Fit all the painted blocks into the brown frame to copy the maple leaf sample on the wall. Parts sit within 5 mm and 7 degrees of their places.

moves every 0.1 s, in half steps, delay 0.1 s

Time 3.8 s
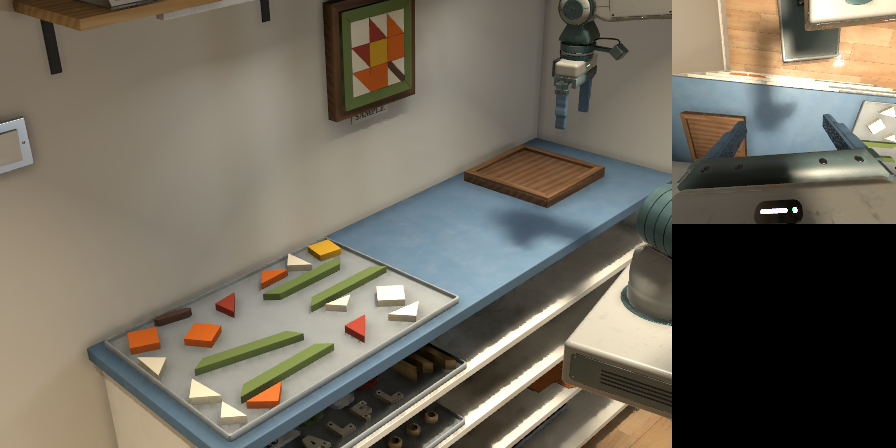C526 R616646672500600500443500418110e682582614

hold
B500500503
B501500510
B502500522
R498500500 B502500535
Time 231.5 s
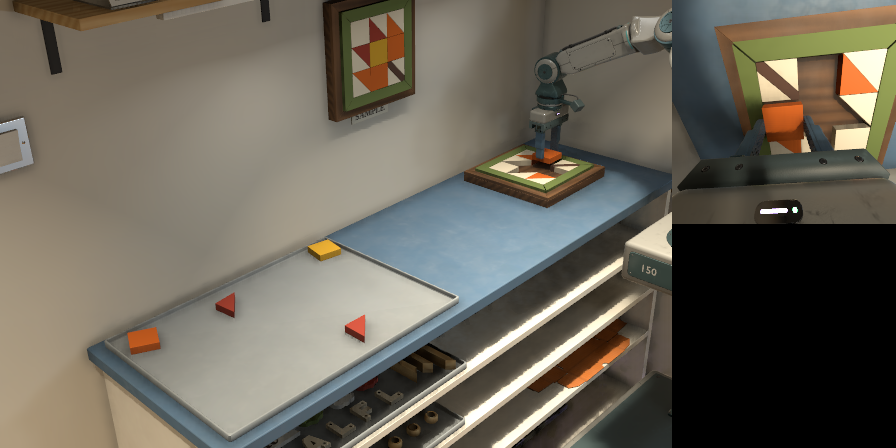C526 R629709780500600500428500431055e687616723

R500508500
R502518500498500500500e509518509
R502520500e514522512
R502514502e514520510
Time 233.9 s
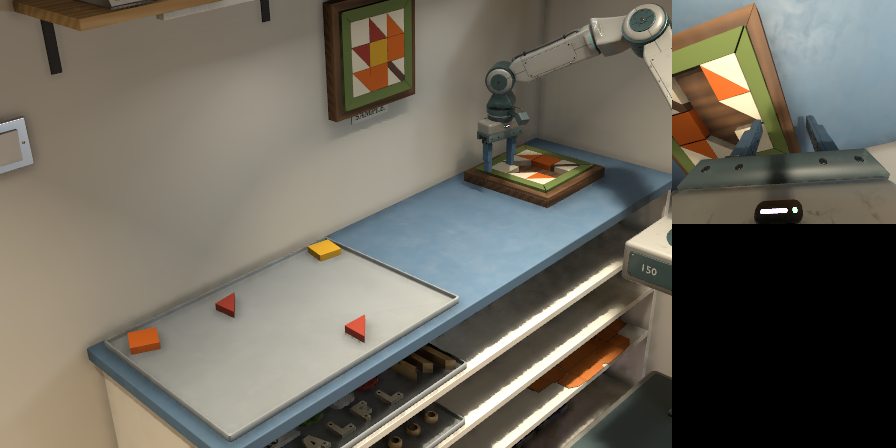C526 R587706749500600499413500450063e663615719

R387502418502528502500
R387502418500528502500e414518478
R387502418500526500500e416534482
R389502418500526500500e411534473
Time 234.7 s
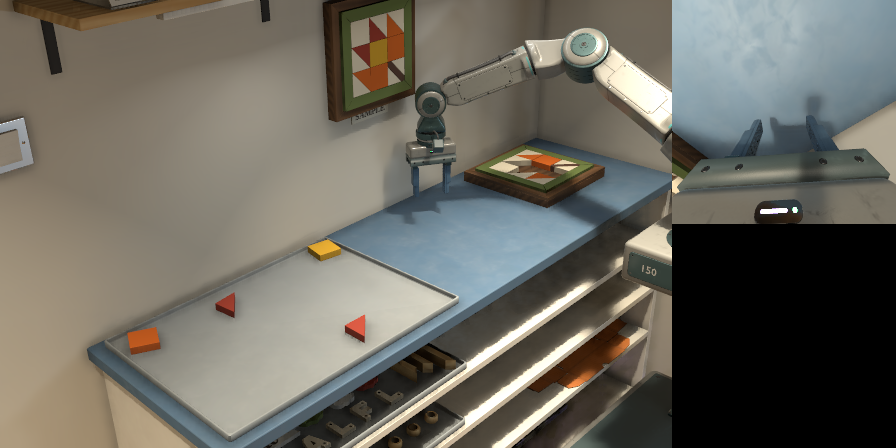C526 R539707714500600500401500485063e626625706

R427502446502510500500
R446502462500506500500
R468500478
hold
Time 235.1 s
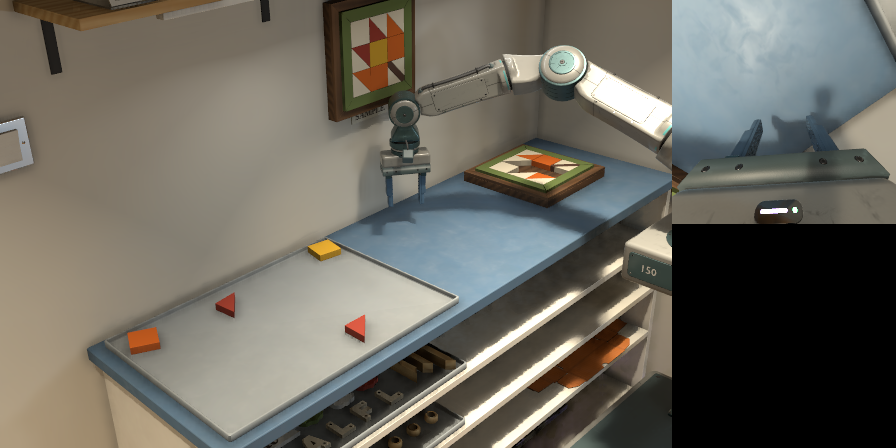C526 R530707707500600500401500489063e616630698

R497500496
R500500500
hold
B502500500
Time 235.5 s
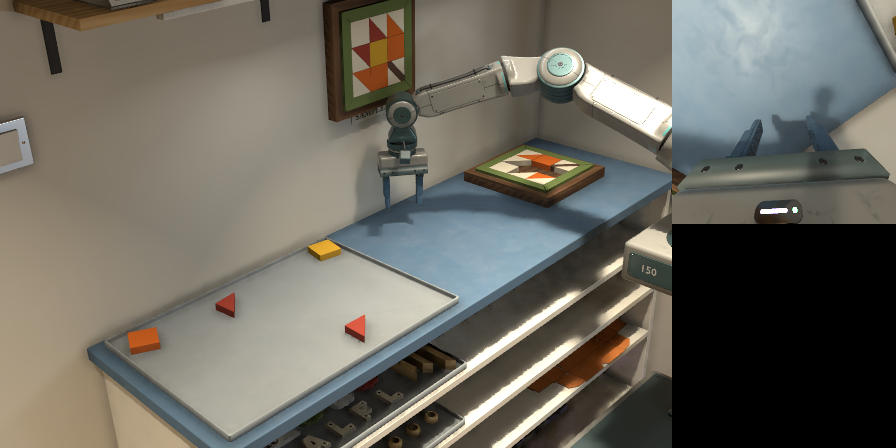C526 R530707707500600500401500489063e615631698

B507500500
B516500500
B525500500
B533500500
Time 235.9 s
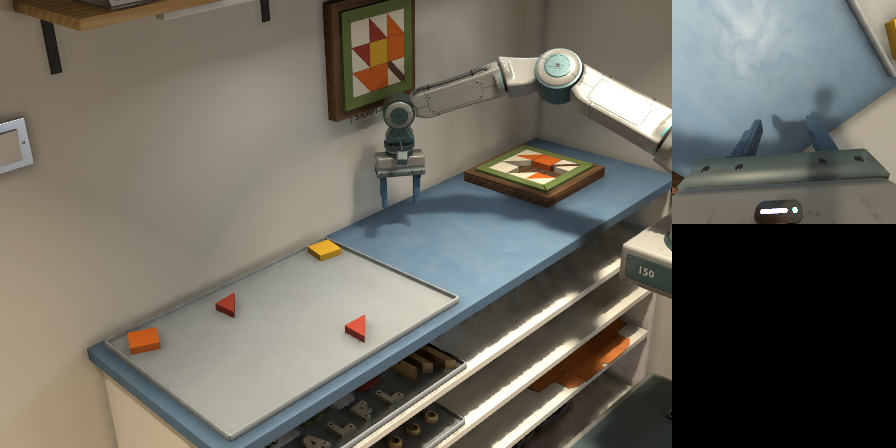C526 R526707703500600500401500489063e611631694

B541500500
B548500500
B555500500
B560500500
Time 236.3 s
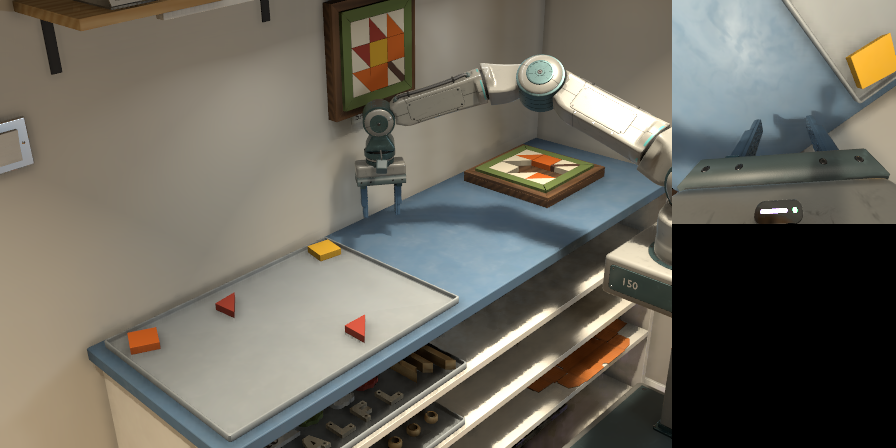C526 R512707690500600500401500489063e598631681

B565500500
B569500500
B573500500
B575500500
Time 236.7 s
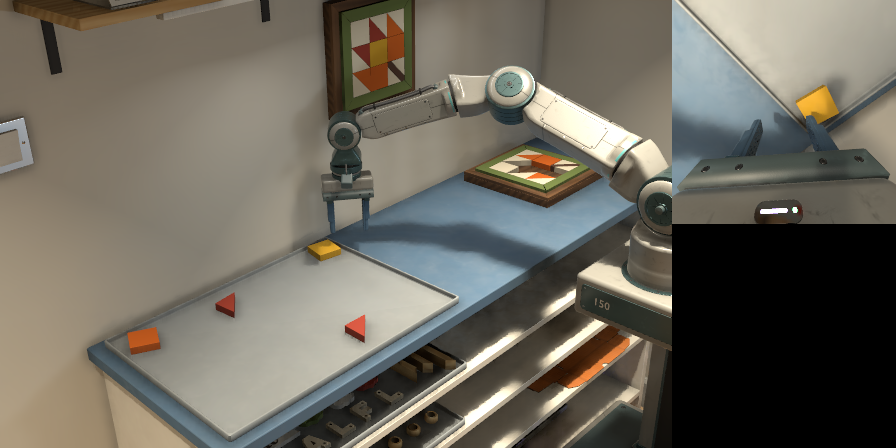C526 R489707668500600500401500489063e578631662

B576500500
B576500500
B575500500
B572500500
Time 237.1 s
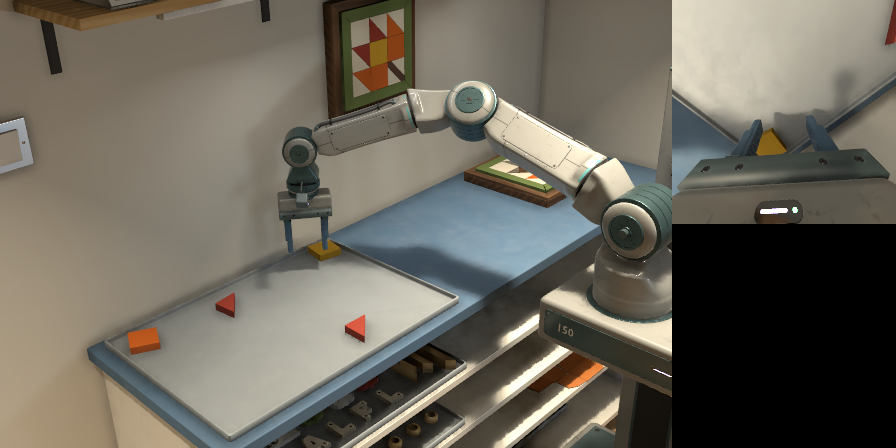C526 R470707649500600500401500489063e555631641

B569500500
B565500500
B561500500
B555500500
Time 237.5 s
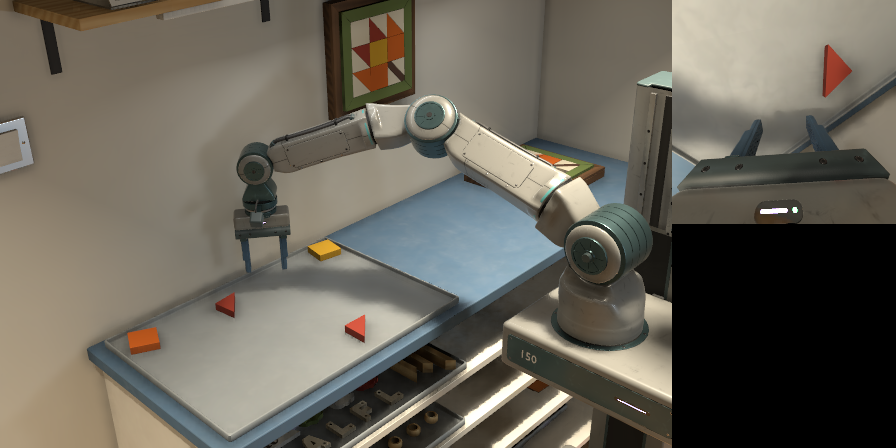C526 R450707631500600500401500489063e536631622

B549500499
B541500499
B533500500
B525500500
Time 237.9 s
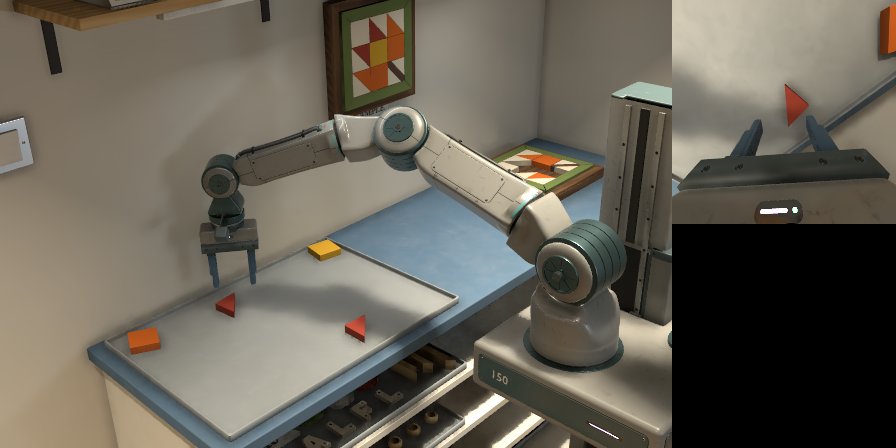C526 R436707618500600500401500489063e523631610

B517500500
hold
hold
hold
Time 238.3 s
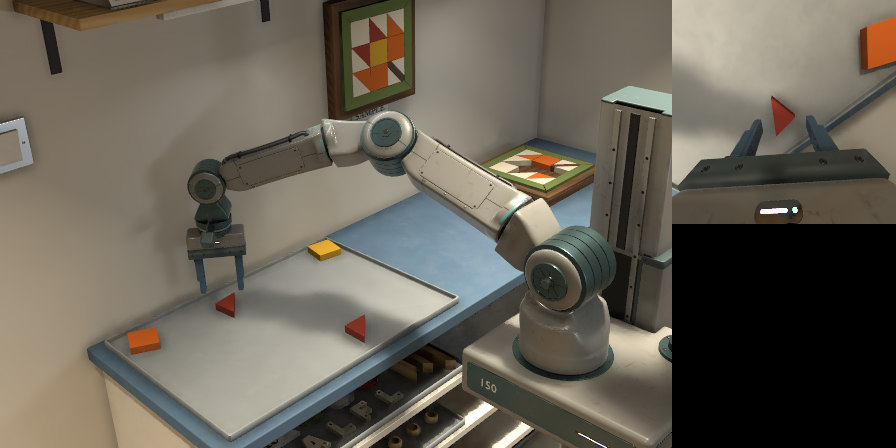C526 R434707616500600500401500489063e520631607

R499512504500500500490 B500500500
R495526507
R497540509
R499544504
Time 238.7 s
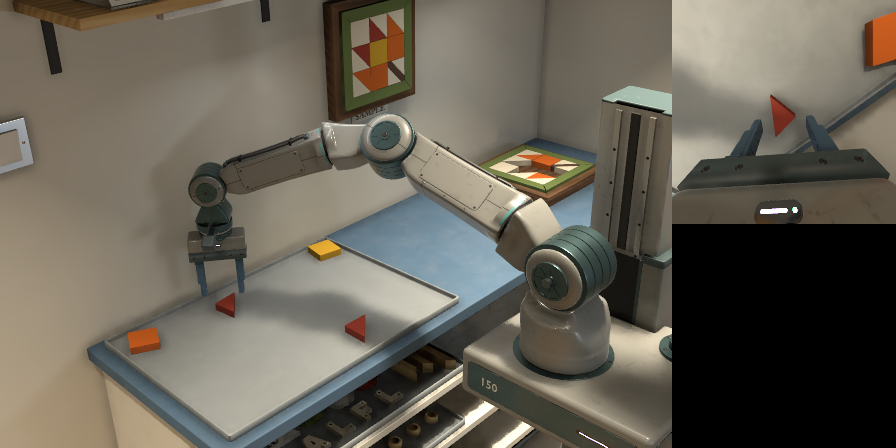C526 R434712617500600500401500489063e519634608

R500534500
R500520500
R500508500
hold
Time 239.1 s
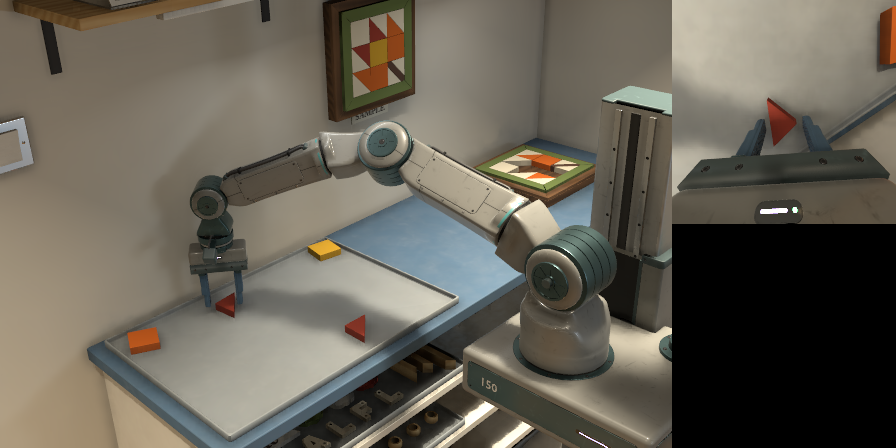C526 R434717617500600500401500489053e518636608

hold
hold
hold
hold
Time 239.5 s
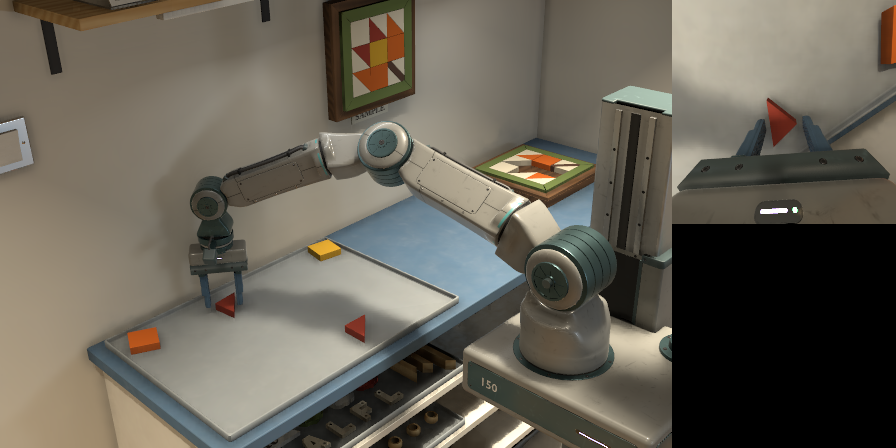C526 R434717617500600500401500489053e518636608

R500500500500500500481
hold
hold
hold
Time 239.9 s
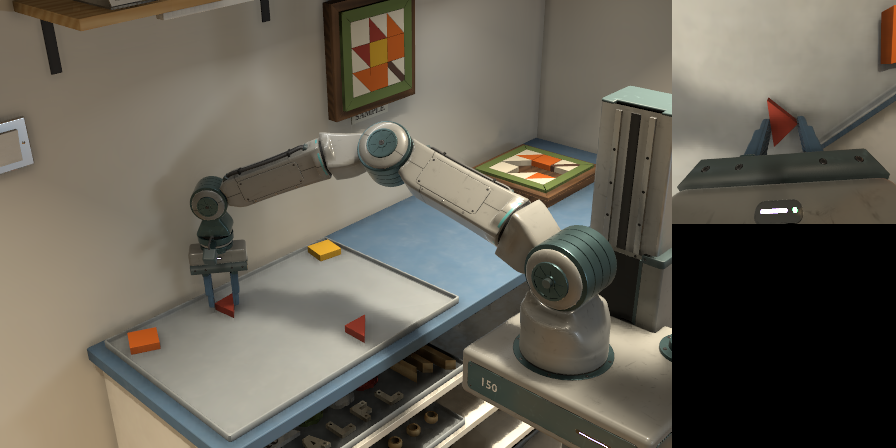C526 R434717617500600500401500489038e518636608

R502490500
R500476500
R509456507
R525442519500496500500
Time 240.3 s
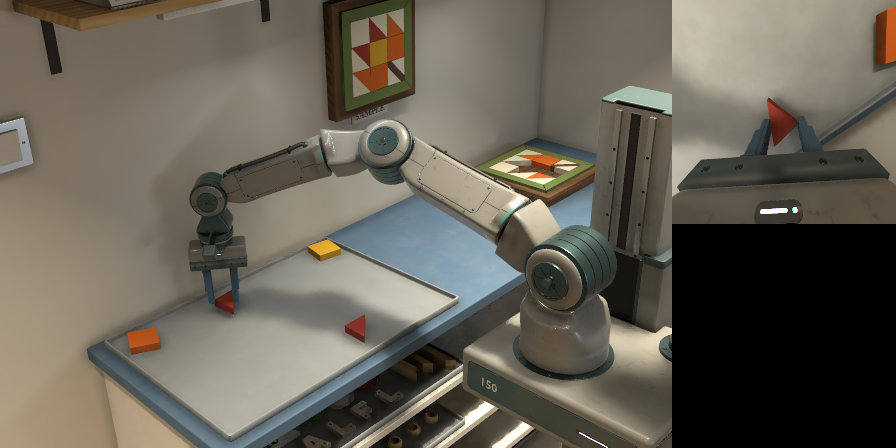C526 R435711618500600500401500489038e519634608

R551446541500488500500
R577464565498478500500
R595486583498470500500
R602494590498462500500
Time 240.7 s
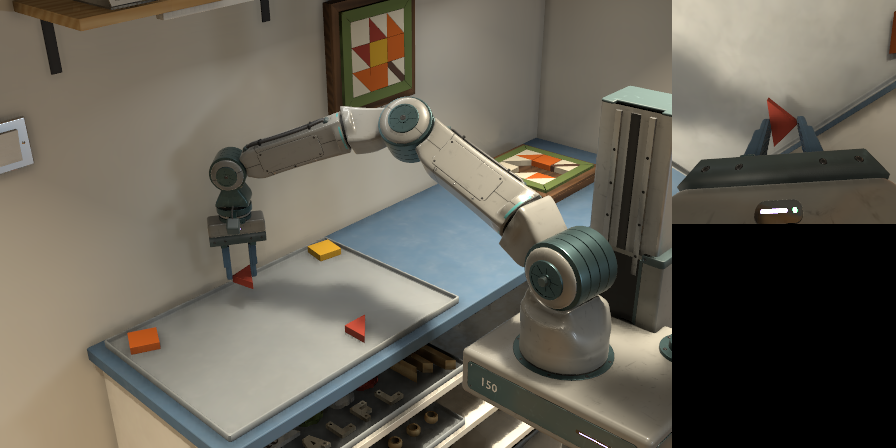C526 R451705632499600500404499472038e533625617

R604498586500456498500
R602500586500454498500
R602502586500452500500
R602500586500448500500
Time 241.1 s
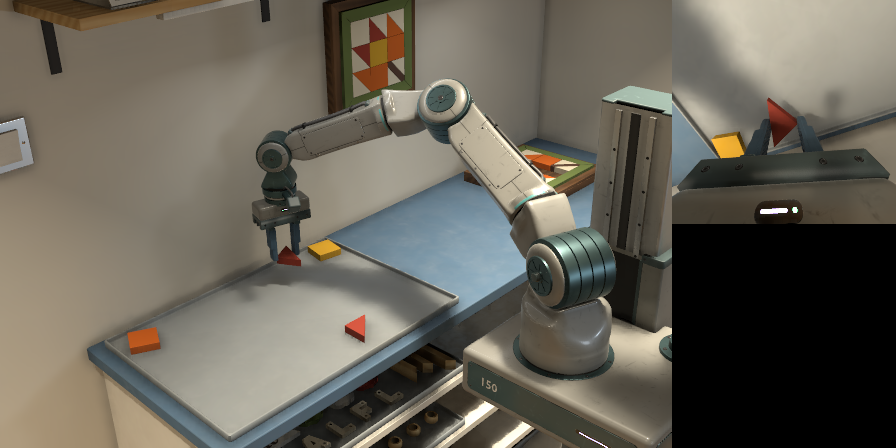C526 R469705647500600500416499446038e551622627

R602500586500446500500
R602500586500446498500
R602500588500446500500
R602500586500446500500
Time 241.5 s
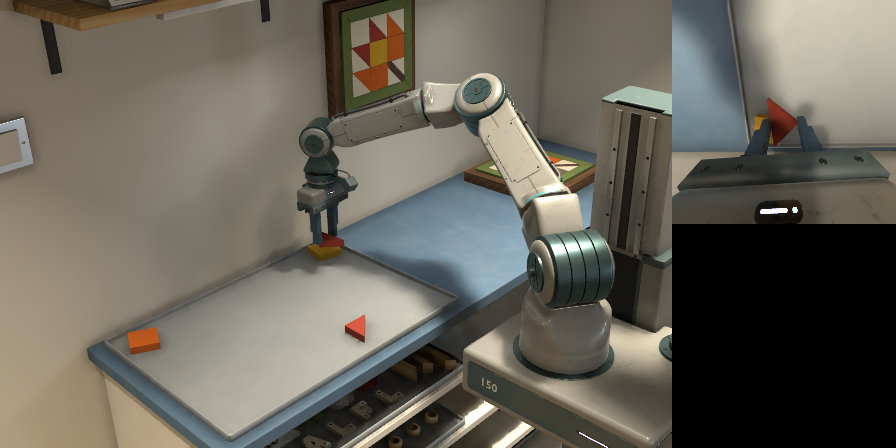C526 R492705667499600500446499416038e569624633

R602500586500448500500
R602500586500450500500
R602500588500454500500
R602500588500458500500
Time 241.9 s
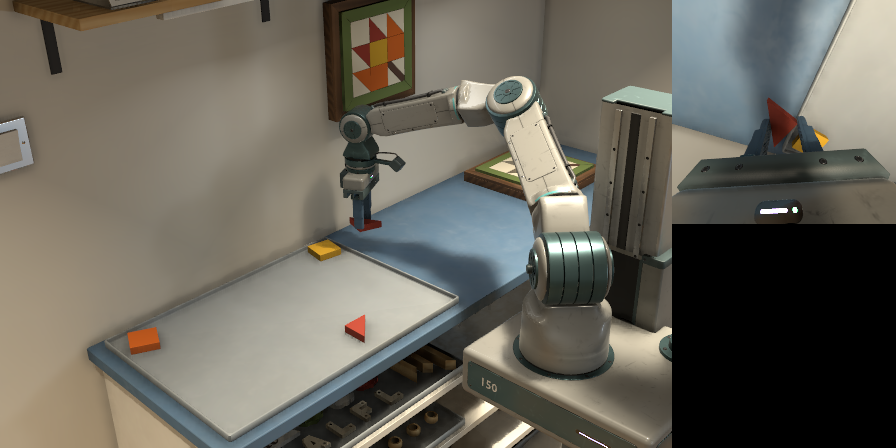C526 R511705683499600500474499403038e584628637

R595502581500464500500
R584500572502470500500
R567500557502478500500
R546500540500486498500
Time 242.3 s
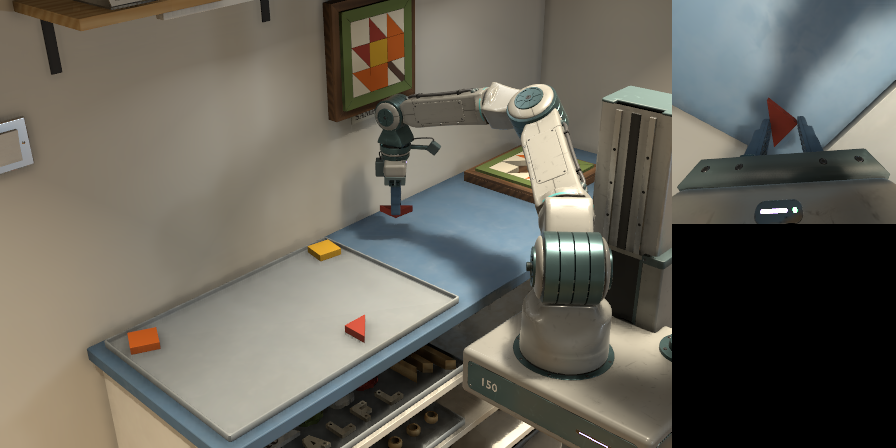C526 R529705699499600500497500400038e592632639

R528500524
R512500510500498500500
hold
hold
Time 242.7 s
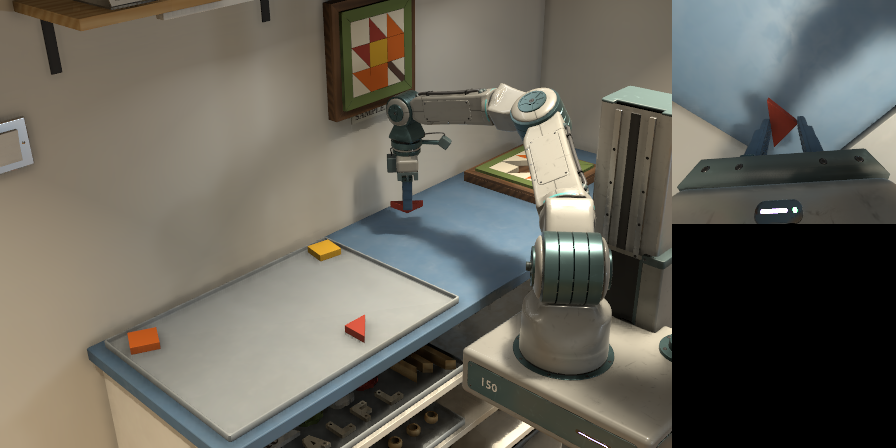C526 R532705701500600499498499400038e593634639

hold
hold
hold
R498500498
